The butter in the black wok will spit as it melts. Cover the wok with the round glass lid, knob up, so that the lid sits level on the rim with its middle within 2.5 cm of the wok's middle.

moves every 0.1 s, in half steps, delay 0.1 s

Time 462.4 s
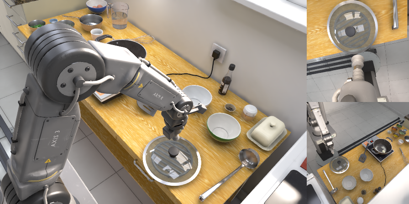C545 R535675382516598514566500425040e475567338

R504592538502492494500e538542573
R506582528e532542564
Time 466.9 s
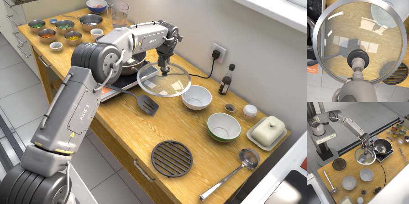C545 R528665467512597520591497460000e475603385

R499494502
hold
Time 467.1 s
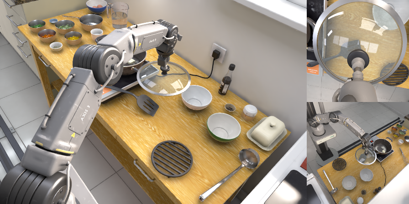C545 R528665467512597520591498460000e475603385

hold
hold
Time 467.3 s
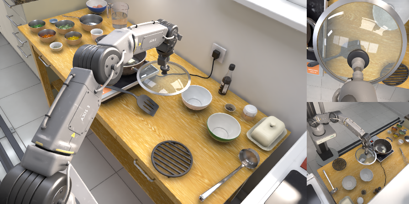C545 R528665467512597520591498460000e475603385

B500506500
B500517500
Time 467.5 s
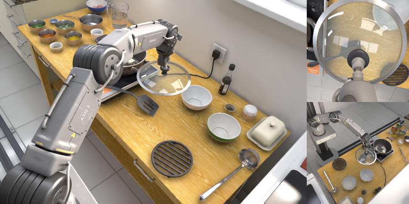C545 R528665467512597521591498460000e475603385

B499529500
R496498502 B499540500
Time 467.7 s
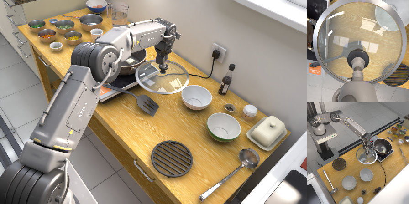C545 R524665472512597521591498460000e471603390

B499549500
B498555501
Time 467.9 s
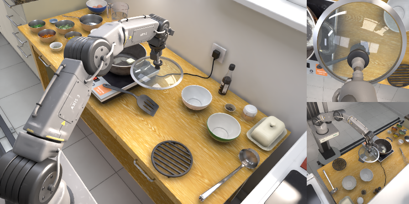C545 R517665480512597521591498460000e464603398

B499560501
B499563500
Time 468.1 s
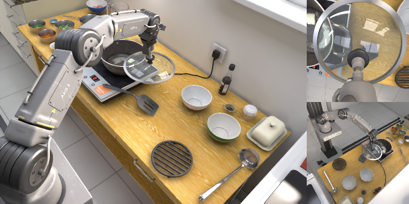C545 R510665487512597521591498460000e459603402

B498564500
B498562501
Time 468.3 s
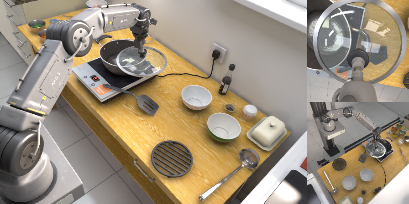C545 R498665501512597521591498460000e445603418

B499558501
B499552500
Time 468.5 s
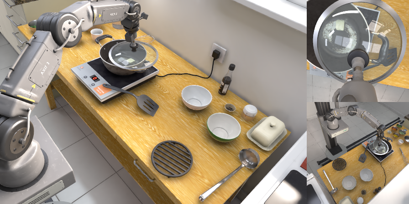C545 R489665511512597521592497460000e437603428

B499544500
B500534500
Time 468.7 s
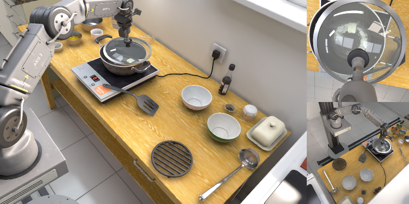C545 R482665519512597521592497460000e430603436

B499523500
B499511500
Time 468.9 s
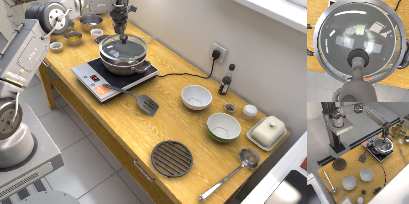C545 R479666523512597520592497460000e426603440

R501494496503498499500
hold
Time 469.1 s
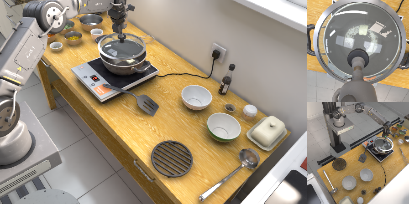C545 R478665524512597521592498460000e425603441

hold
hold
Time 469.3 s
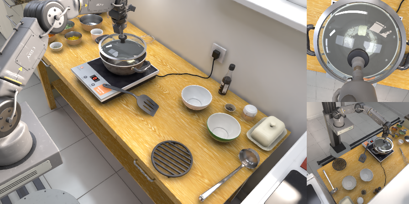C545 R479665523512597521592498461000e426603440

hold
R500496500
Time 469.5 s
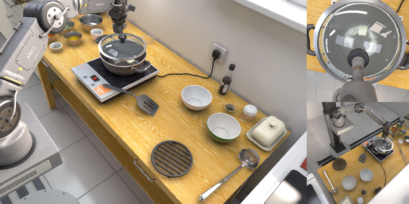C545 R478665523512597521592498461000e426603440

hold
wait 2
R503508499499500502500
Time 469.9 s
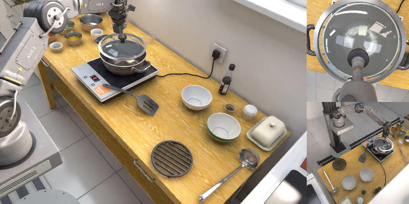C545 R478665523512597521592498461000e426603440

R506520499497500501500
R504524498
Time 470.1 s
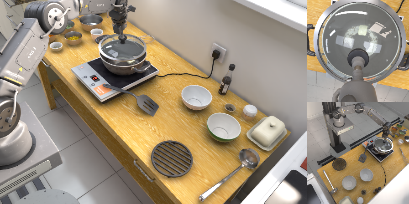C545 R479668523511597520592498461000e427605441

R501520498500500500500
R498514499
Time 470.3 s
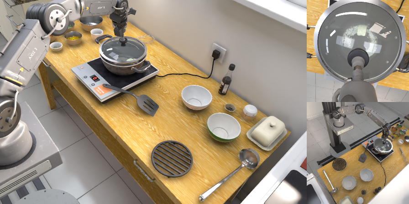C545 R479671523511597520592498461000e427606442

R500512500
R498510499
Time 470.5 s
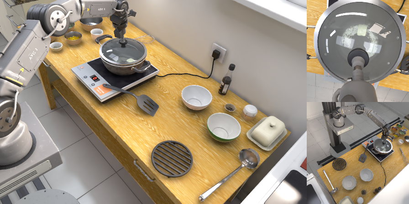C545 R479672523511597520592498461000e427606442

R500510500
hold
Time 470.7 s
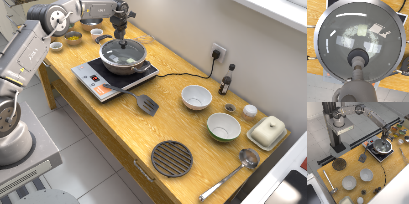C545 R479673523511597520592498461000e427607442

hold
R500506500500500500530
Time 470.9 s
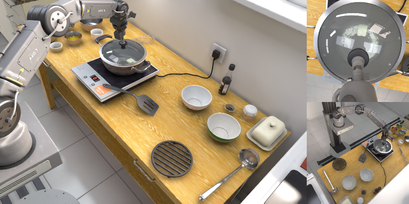C545 R479673523511597520592498461000e427607442

hold
hold
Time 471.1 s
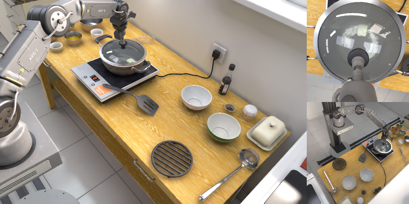C545 R479673523511597520592498461000e427607442

hold
hold
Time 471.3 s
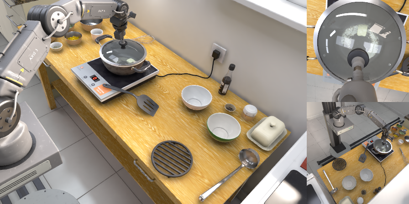C545 R479674523511597520592498461040e427607442

hold
hold
R498496499
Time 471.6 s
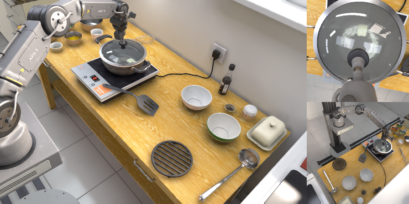C545 R479674523511597520592498461040e427607442

R498488496
R496472492507500497500
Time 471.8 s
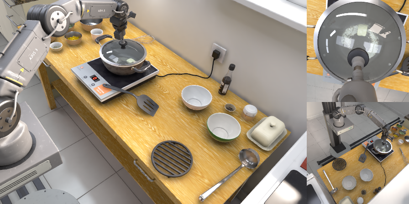C545 R479673523511597520592498461040e427606442

R494454487514500493500
R486436474519500489500
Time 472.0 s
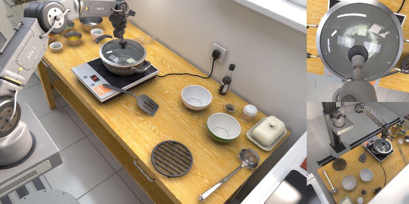C545 R478668521513596525592498461040e424599439

R479428462522502488500
R476434456525502488500
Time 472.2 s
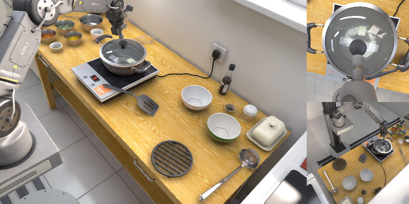C545 R476660517518593533592497460040e420589433

R478448457523500487500
R485468468519500489500
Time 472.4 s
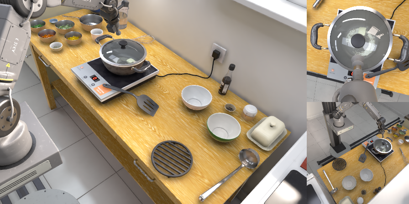C545 R474654513522588542591496459040e415580425

R489482481514500493500
R496492492508500496500
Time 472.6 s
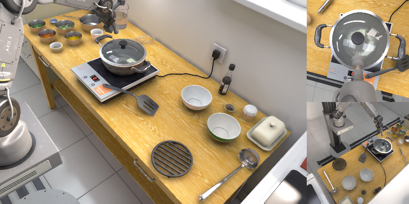C545 R472652510525585547591496459040e414576421

R499498497
hold
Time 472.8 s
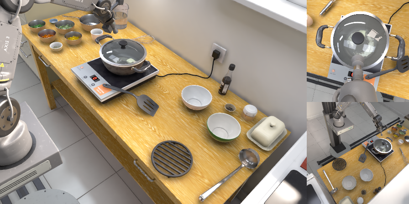C545 R472651510526584548591495459040e414576420

hold
hold
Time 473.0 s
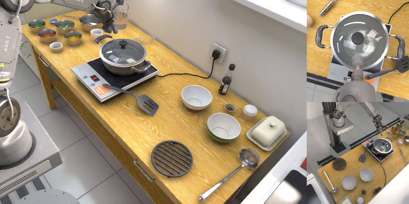C545 R472651510526584548591495459040e414576420

hold
hold
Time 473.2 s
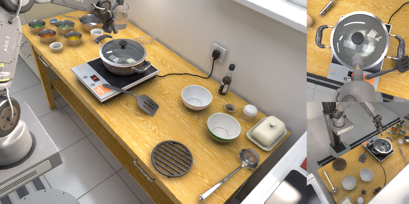C545 R472651510526584548591495459040e414576420

hold
hold
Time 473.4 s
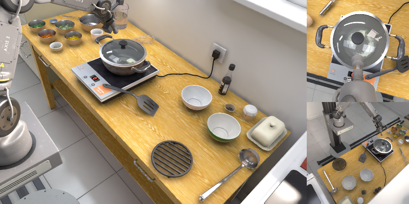C545 R472652510526584548591495459040e414576420

hold
hold
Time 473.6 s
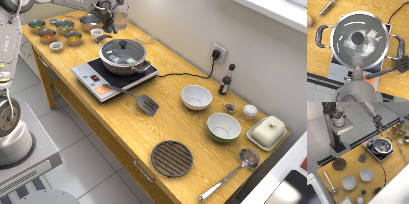C545 R472652510526584548591495459040e414576420

done
